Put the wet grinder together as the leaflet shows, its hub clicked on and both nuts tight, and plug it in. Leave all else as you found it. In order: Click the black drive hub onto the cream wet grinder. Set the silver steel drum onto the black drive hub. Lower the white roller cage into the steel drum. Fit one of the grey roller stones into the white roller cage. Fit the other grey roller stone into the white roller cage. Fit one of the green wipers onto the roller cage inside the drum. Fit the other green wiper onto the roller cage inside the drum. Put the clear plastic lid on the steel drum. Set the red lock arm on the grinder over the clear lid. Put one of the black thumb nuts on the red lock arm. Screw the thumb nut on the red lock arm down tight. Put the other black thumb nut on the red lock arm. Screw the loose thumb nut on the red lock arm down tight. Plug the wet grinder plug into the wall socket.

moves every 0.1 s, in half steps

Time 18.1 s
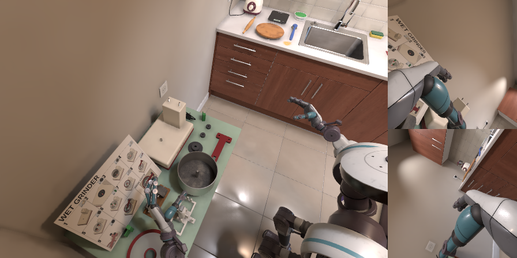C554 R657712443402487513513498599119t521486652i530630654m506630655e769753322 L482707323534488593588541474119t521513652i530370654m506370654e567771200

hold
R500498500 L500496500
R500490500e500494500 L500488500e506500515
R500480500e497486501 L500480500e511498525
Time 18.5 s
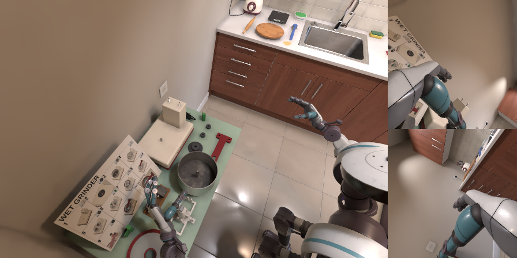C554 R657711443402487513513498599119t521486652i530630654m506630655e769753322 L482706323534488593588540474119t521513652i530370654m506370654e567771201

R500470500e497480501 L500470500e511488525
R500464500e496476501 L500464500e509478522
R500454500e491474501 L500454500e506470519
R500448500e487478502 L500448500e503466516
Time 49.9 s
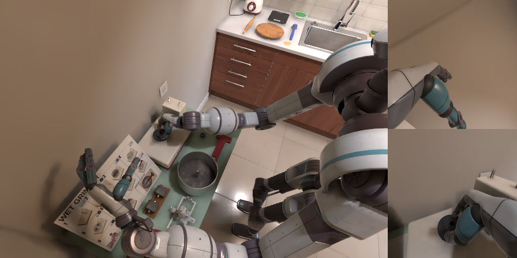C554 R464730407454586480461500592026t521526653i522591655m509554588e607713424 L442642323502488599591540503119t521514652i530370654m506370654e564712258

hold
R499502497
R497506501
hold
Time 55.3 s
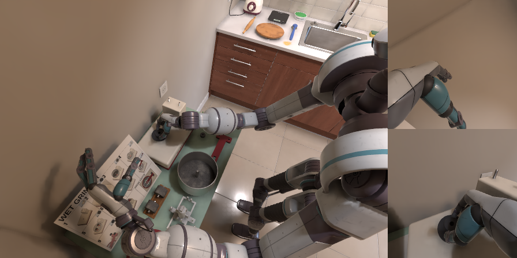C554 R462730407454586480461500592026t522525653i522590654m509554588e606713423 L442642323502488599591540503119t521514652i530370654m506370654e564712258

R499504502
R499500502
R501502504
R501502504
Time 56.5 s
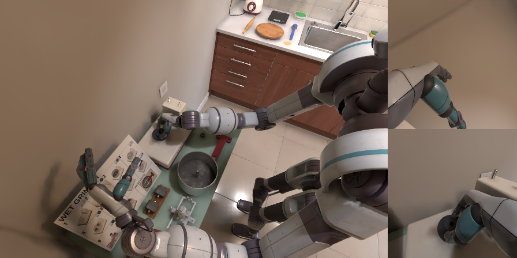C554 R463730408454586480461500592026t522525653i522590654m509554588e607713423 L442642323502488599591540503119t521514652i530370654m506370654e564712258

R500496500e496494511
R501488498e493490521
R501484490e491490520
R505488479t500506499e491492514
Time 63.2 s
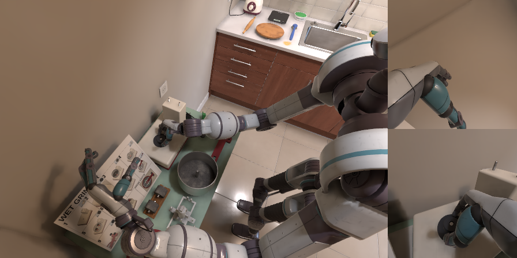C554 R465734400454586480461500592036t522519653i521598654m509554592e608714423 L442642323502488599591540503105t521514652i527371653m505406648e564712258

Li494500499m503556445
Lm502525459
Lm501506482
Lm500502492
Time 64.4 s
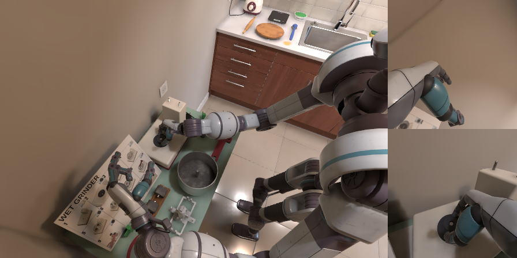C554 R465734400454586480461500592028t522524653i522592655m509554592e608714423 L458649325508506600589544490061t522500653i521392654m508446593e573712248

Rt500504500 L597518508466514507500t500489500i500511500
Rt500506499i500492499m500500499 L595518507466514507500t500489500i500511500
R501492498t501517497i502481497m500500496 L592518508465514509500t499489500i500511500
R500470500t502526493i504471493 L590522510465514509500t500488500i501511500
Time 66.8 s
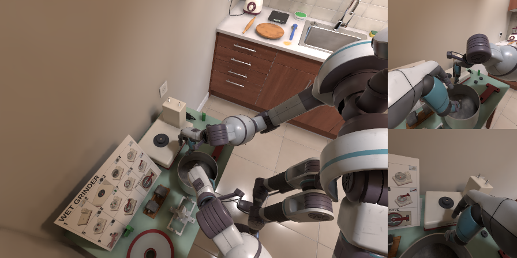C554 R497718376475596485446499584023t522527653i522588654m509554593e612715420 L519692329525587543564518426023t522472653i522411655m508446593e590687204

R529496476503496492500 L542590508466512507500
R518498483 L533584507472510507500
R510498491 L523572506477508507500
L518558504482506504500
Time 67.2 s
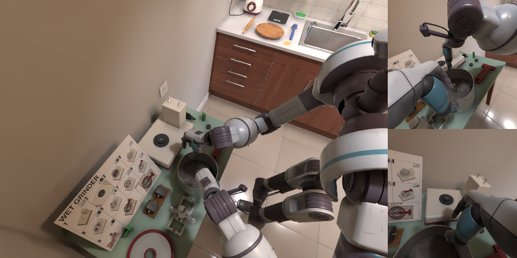C554 R502717372478596486445500583023t522527653i522588654m509554593e612716419 L526712330523595520557503418023t522472653i522411655m508446593e588687204

L513540505486506504500
L509526503
L504514501496502501500
hold
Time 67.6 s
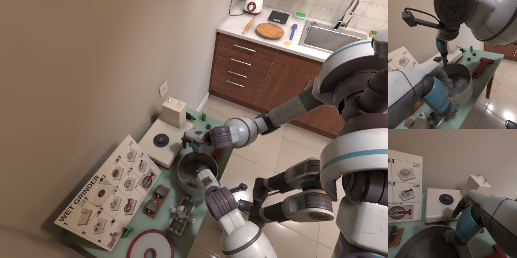C554 R502717372478597485445500583023t522527653i522588654m509554593e612716419 L528717330522597514556500417023t522472653i522411655m508446593e587688205

L500500500
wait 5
R500498500
hold
hold
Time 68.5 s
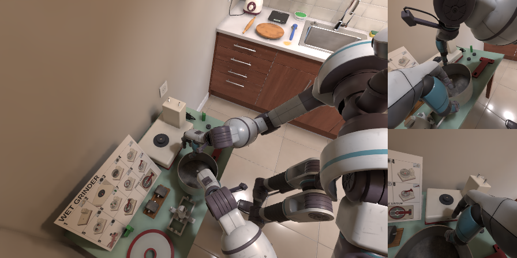C554 R501717372478597485445500583023t522527653i522588654m509554593e612716419 L528717330522597514556500417023t522472653i522411655m508446593e587688205

hold
R497512501 L499512510
R495526502 L498526518
R495536502 L499538516e512524521
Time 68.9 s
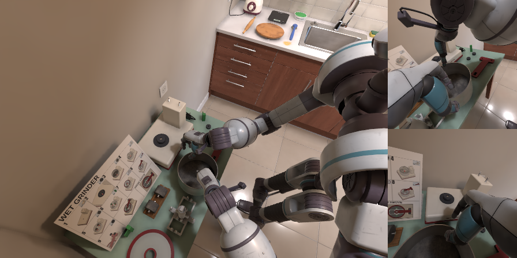C554 R501720372479597485445500583023t522527653i522588654m509554593e613716418 L528720333522597514555499417023t522472653i522411655m508446593e587690207

R497536503 L497542509
R499534502 L501540504
R502528501e510500508 L500532500
R501518498 L501522498
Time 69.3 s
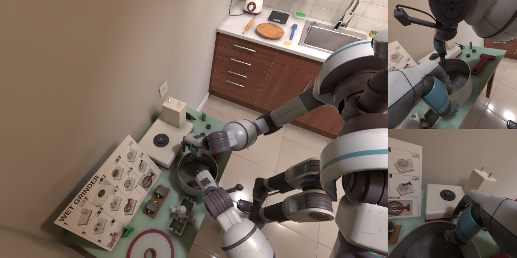C554 R501727372478597486445500583023t522527653i522588654m509554593e616717419 L528728333522597514555499417023t522472653i522411655m508446593e590693209

R500510500 L500514500
hold
L500502500
R500500500
hold
Rt500502500i500499500 Lt500498500i500503500
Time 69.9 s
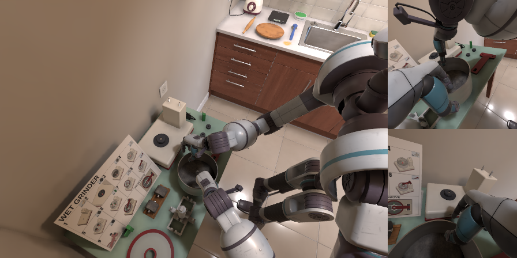C554 R501728372478597485445500583023t522527653i522588654m509554593e616717420 L528729333522597514556500417023t522472653i522411655m508446593e591693209

Rt500506500i500496500 Lt500495500i501506500
hold
Ri501496500 Lt500496500i501506500
Rt500504500i501496500 Lt499497500i500505500
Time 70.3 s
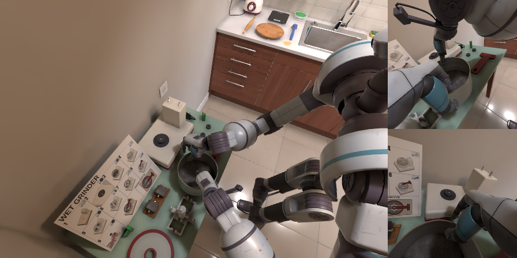C554 R501728372478597485445500583015t522533653i523584654m509554593e616717420 L528729333522597514556500417014t522467653i523418655m508446593e591693209

Rt500504500 Lt499497500i500505500
Ri500496500 Lt500497500i500506500
Rt500504500i500496500 Lt500496500i500506500
Rt500504500 Lt500496500i500506500
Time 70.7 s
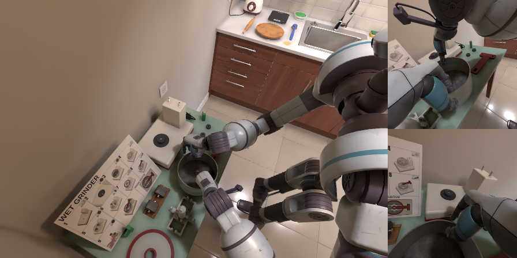C554 R501728372478597485445500583008t522538653i523580655m509554593e616717420 L528729333522597514556500417007t521463653i524425655m508446593e591693209

Ri500496500 Lt500496500i501506500
Rt499504500i500496500 Lt500496500i501506500
Rt499504500i500496500 Lt500496500i501506500
Rt499504500i500496500 Lt500496500i501506500
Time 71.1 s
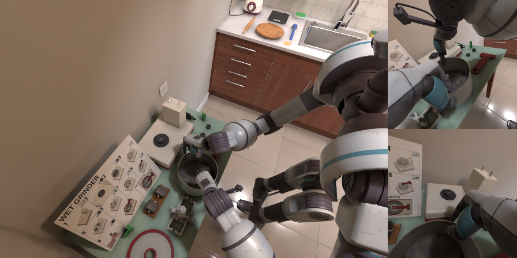C554 R501728372478597485445500583002t521542653i524575655m509554593e616717420 L528729333522597514556500417000t521458653i525432655m508446593e591693209

Rt500504500i500496500 Lt500496500
Rt500504500i500496500 Lt500496500
Rt500504500i500496500 Lt500496500
Rt500504500i500496500 Lt500496500
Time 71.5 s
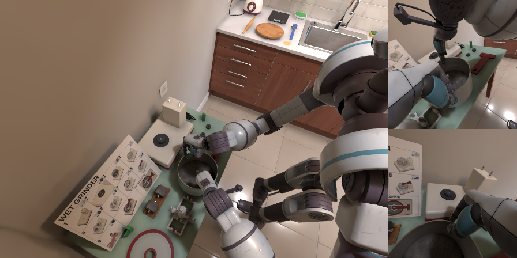C554 R501728372478597485445500583000t521547653i524571655m509554593e616717420 L527729333522597514556500417000t522454653i525434656m508446593e591693209

Rt500504500i500496500 Lt499500500i500503499
Rt500499500i501495500 Lt501489496i502516495m500500498
Rt501505498i501495498 Lt503476490i505528488m500501496
Rt502518493i503483493m500500497 Lt504467485i507537481
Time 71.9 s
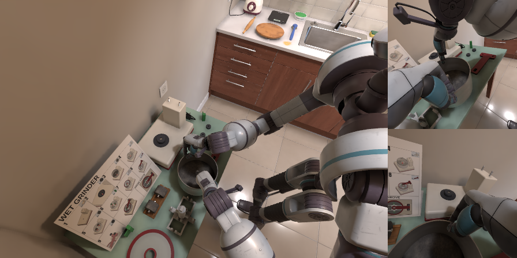C554 R501728372478597485445500583000t522548653i525567655m509554593e616717420 L527729333522597514556500417000t522453653i525436655m508446590e591693210

Rt503531487i505473486m500499496 Li507535482m500500496
Rt504534484i506470484 Lt504467485m501500496
Rt504533485m500500496 Lm501500496
Rm500500496 Lm500500496
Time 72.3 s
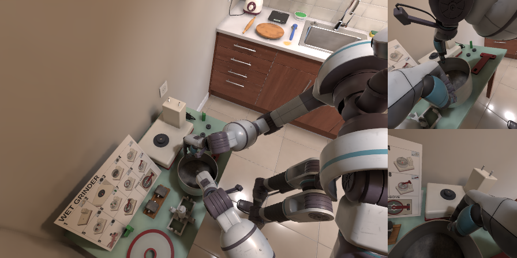C554 R501728372478597485445500584000t522550653i525566654m509554588e616717419 L527729333522597514556500417000t522452653i525437655m509447586e591693210

Rm500500496
Rm500500496 Lm500500496
hold
R500490500m500500496 L501490498m500500497
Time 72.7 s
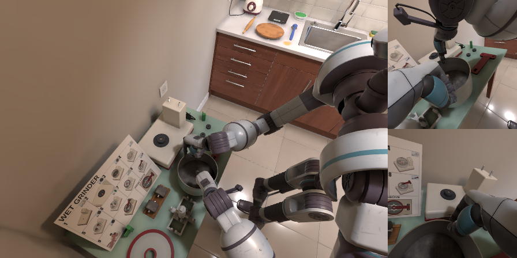C554 R501728372478597486445500584000t522550653i525566654m509554583e616717419 L527729333522597514556500417000t522452653i525437655m509447582e591693210

R500478500 L501478498m500499498
R500460500 L500460500
R499444502m500501498 L499446502
R495428509 L494430506m500498499
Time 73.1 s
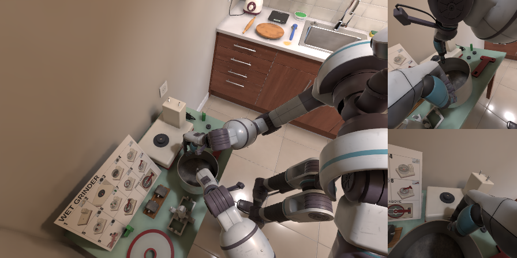C554 R500720372478597486445500584000t522550653i525566654m509554580e614717419 L527721334522597514556500417000t521452653i525437655m509446580e588692209

R486422516e453482507 L485424514
R475424525m500502499e447478514 L475426525
R466434533e449478514 L467436533
R459442539e452478515 L459444539
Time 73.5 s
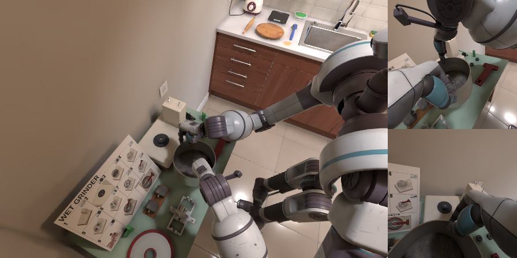C554 R495707377478597486445500584000t522550653i525566654m509556579e604713420 L522709338521597514556500417000t521452653i525437655m509444579e576693214

R455448544e456476519 L456450542
R454456548e459476520 L453458545e434518564
R452460549500498500500e463476521 L452462549
R450464553e465474522 L449466550
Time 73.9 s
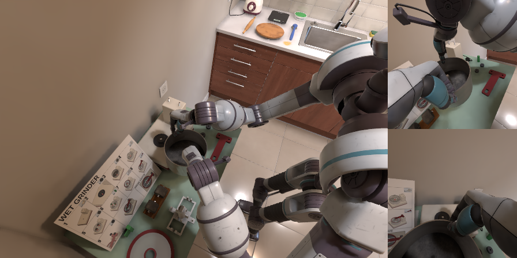C554 R484698388479597486444500583000t522550653i525566654m509556579e595708424 L511699349522597514556499417000t521452653i525437655m509444579e562696227

R450468553e467474523 L449470550
R448474552e469476521 L446474551
R448476552e470474526 L446478551
R448478554e470466538 L446480551
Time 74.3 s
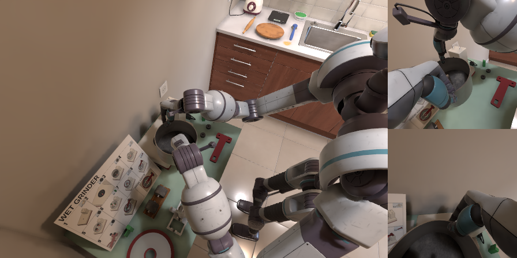C554 R474694398479597486445500583000t522550653i525566654m509556579e588702428 L500696359522597514556499417000t521452653i525437655m509444579e549697241

R448480554e473466537 L446484551
R447484556e476470526 L446488553
R448490554e479476518 L446492551
R448494554e479476518 L446494551
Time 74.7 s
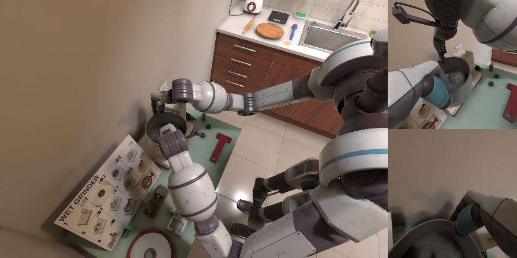C554 R460693410479597486444500583000t522550653i525566654m509556579e582695434 L487694372522597514556499417000t521452653i525437655m509444579e539696254

R448498552e480478516 L447500550
R452502547e483482513 L453506545
R461510540e490486509 L462512538
R478518526e501496504 L475520523
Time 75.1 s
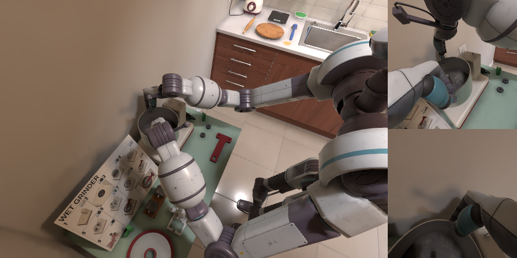C554 R450696420480597486444501583000t522550653i525566654m509556579e577691436 L477696381522597514555499417000t521452653i525437655m509444579e533695265

R489518513e508502503 L488522511
R499518504e508508501 L499520502
R503510499e508506501 L503512497
Re504502501
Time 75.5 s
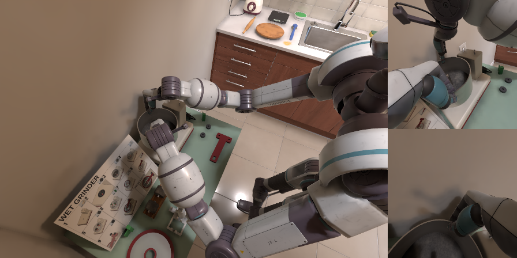C554 R449700421479597486444500583000t522550653i525566654m509556579e579692436 L476701382522597514556499417000t521452653i525437655m509444579e534696266

hold
R504494501
R504496501
hold
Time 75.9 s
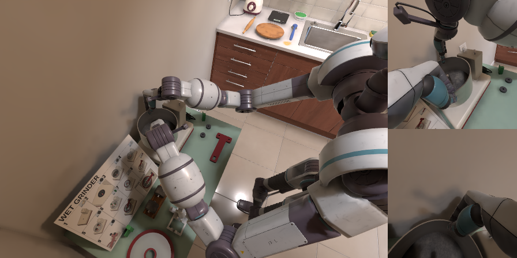C554 R449700421479597486444500583000t522550653i525566654m509556579e579692436 L476701382522597514556500417000t521452653i525437655m509444579e534696266

R505496498 L506498496
R508500496 L508502494
R508502496 L506504494
R504502499 L503504497
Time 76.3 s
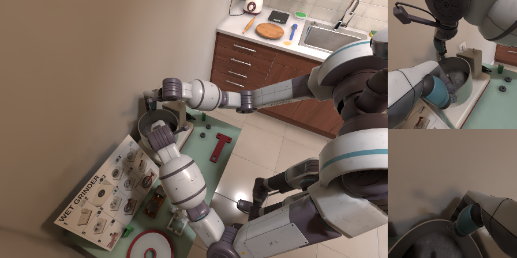C554 R450701420479597486444500583000t522550653i525566654m509556579e580693436 L477702382522597514556500417000t521452653i525437655m509444579e535697265

R502504501 L503506499
R502508501 L503508499
R503506499 L503506497
R503504499 L503506497
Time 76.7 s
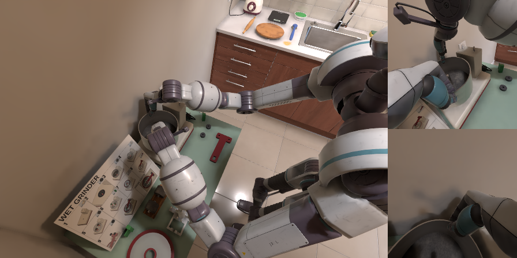C554 R450704420479597486445500583000t522550653i525566654m509556579e580694436 L477705382522597514556500417000t521452653i525437655m509444579e536697264

R503504499 L503506497
R504504501 L503506499
R502504501 L503506499
R502504501 L503506499
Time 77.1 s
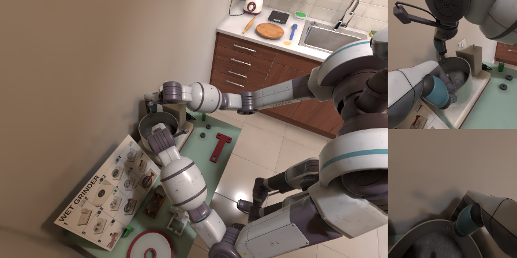C554 R450706420479597486445500583000t522550653i525566654m509556579e581695435 L477707382522597514556500417000t521452653i525437655m509444579e537698264

R502504501 L503506499
R502502501 L503502499
R503500499 L503500497t505467485
R503500499 L503500497
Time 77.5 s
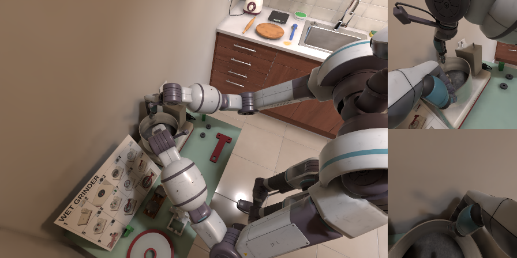C554 R450708420479597486445500583000t522550653i525566654m509556579e582695435 L477709382522597514556500417000t521452653i525437655m509444579e538698264

R502498501 L501500496
R502498501 L503500499
R502500501 L501502498
R502502501 L501504498
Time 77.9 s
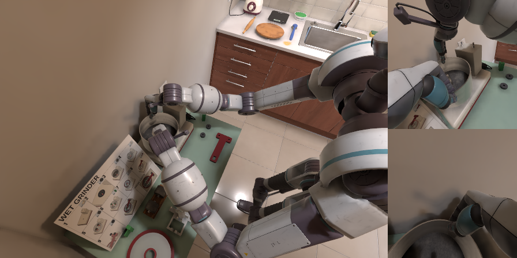C554 R450709420479597486445500583000t522550653i525566654m509556579e582696435 L477710382521597514556500417000t522452653i525437655m509444579e538699264

R501494498 L501494498
R501492498
hold
hold
hold
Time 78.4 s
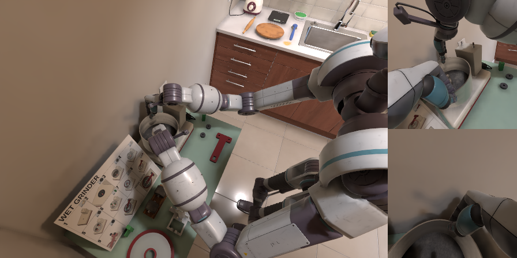C554 R450708420479597486445500583000t522550653i525566654m509556579e582696435 L477710382522597514556500417000t522452653i525437655m509444579e538699264

hold
R501500498t504526489i505476489 L501500496t504473489i505528487
Rt501510497i501490497 Lt502489496i502511496
Rt500499500i500501500 L501500496500500500500t500501500i500499500
hold
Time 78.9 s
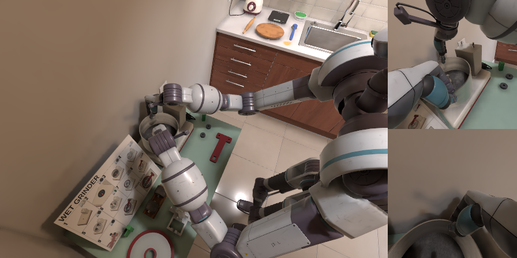C554 R450709420478597486445500583000t522550653i525567655m509556579e582696435 L477710382521597514556500417000t522452653i525435655m509444579e538699264

Rt500499500 L501500498t500501500
Rt500499500i500500499 Lt500501500i500501500
Rt500497500i500501500 Lt500503500i500499500
Rt500492500i499506500m500500502 Lt500507500i499494499m500501503
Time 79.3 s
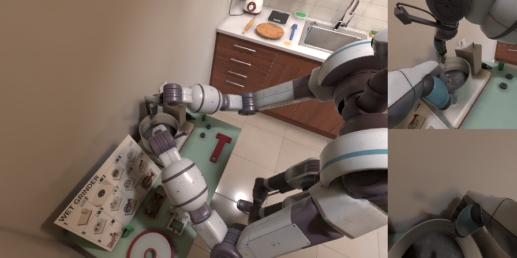C554 R451709420479597486444500583000t521548653i524570654m509556579e582696435 L477710381522597514556500417000t522454653i525432656m509444579e538699264

Rt500489500i498512500m500498508 Lt500510500i498485499m500501507
Rt500489500i498514499m500499506 Lt500511501i497481497m500500507
Ri499508500m500499508 Lt500509501i498487499m500499506
Ri500502500m500501505 Lt500504500i500497500m500499504
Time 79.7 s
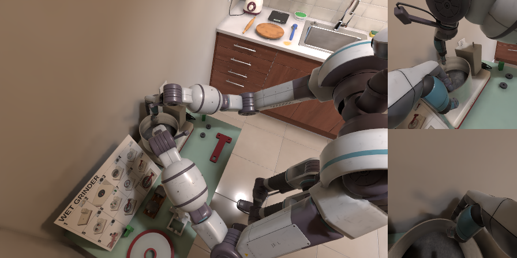C554 R451709420479597486444500583012t521536653i523583654m509555586e582696435 L477710381522597514556500417015t522466653i523416654m509444586e538699264

Ri500499501 Lt500501500i500502501
Rm500500503 Lt500498500m500500503
Li500502500
Ri500499500m499500502
Rm499500502 Lm500501502
hold
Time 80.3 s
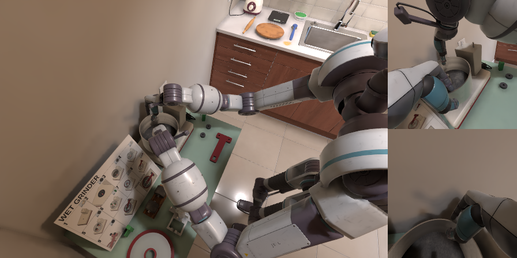C554 R451709420479597486444500583013t521535653i523582655m508555592e582696435 L477710381522597514556500417013t522465653i523418655m509445591e538699264

hold
Lm500501501
R499496502
hold
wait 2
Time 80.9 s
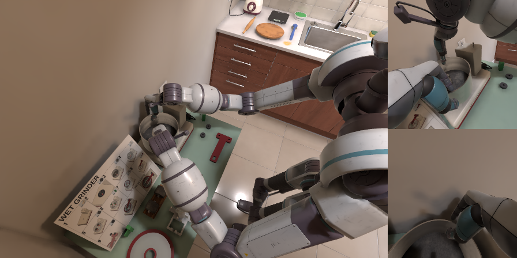C554 R450708420479597486444500583013t521535653i523582655m508555592e582696435 L477710381522597514556500417013t522465653i523418655m509446592e538699264

R500474500t500497500i499503500 L500476500t500503500i500497500
R500448500500502500500 L501452496t500507500i499493500
R505420504499506502500 L504438476504492499500t500510500i499490500
R516414508499508504500i500501500e483480511 L511448449508484496500t500511500i499489500
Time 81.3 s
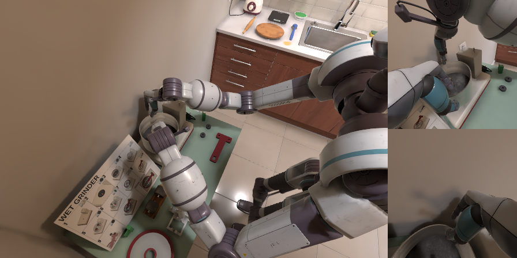C554 R451699421478596486446500584017t521532653i523584655m508555593e579693435 L477701380521596516558501418021t521471653i522412655m509446592e536697263

R535412522499512508500 L519468420511478493500t500509500i499491500
R551416536499516510500 L523484402513474494500
R567434550499518510500 L525504395515470493500
R577448558499518510500 L525510396515468493500
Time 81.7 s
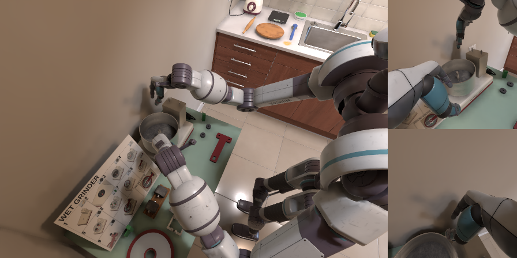C554 R460682428469594487455497589017t521532653i523584655m508555593e582693440 L482697361521593529572505431034t521480653i522404655m509446592e549699245

R584462565499518508500e554512540 L524516400515468493500e603518421
R584470569497520509500e560512540 L522518404515468493500e608516431
R586478570497520509500 L522522406514468490500e612512439
R587482568499520510500 L522524406513468492500e614508446
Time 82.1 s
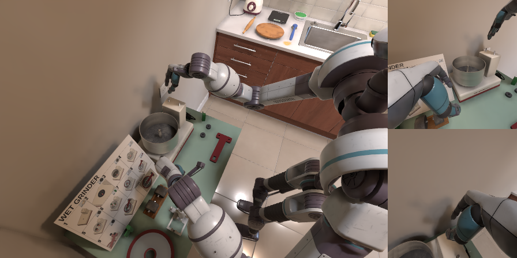C554 R477675442460591490468496595017t521532653i523584655m508555593e596697448 L486700341518588544587507450035t521480653i522404655m509446592e572703230

R587486566499522510500 L523528407515468493500e621508455
R587492566499522510500 L523530407515468493500e624508466
R587492568499522510500 L523532407515468493500e626504478
R588494570499520510500 L523536407513468492500e627502488
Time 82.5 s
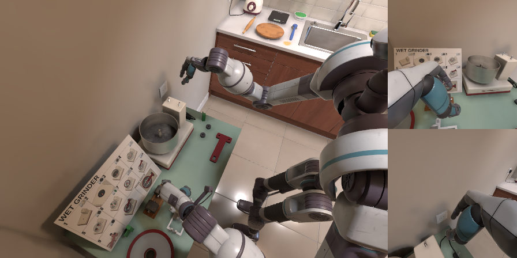C554 R495672456451587495483496599017t521532653i523584655m508555593e611701452 L491705322511581557596507473035t521480653i522404655m509446592e598704222

R588496570499520510500 L523544407513468492500e625500498
R589498568499522510500 L523548407513470492500e623500506
R587498568499522510500 L523548415513472494500e608498512
R587496568499520510500 L519546426510476495500
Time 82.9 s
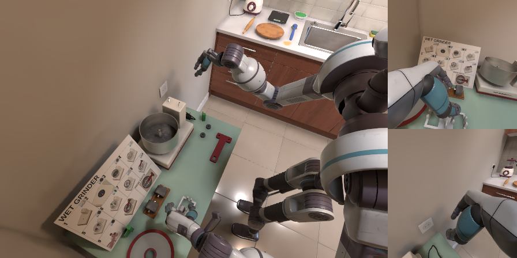C554 R514670471444583502498497600017t521532653i523584655m508555593e629703455 L495713303501574567600504495035t521480653i522404655m509446592e623704222

R587498568499520510500 L515542444508482494500
R585494567499518508500 L510534459506486496500
R576494562499516508500e570502501 L505526472503490497500
R566492554500514506500e559500501 L503518484501494498500
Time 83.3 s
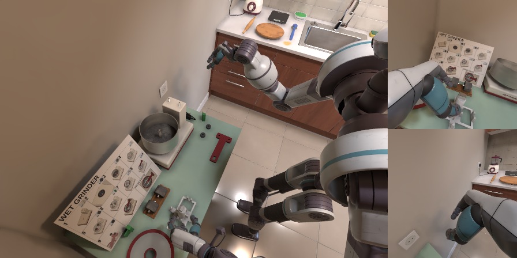C554 R529669484439579507510499600017t521532653i523584655m508555593e646705454 L497720295496571570600501505035t521480653i522404655m509446592e634703224

R553492542501512504500e543500498
R540492533501508504500e530498498 L501502498
R526494522499506502500 L500502500500500500500
R516496514500504500500
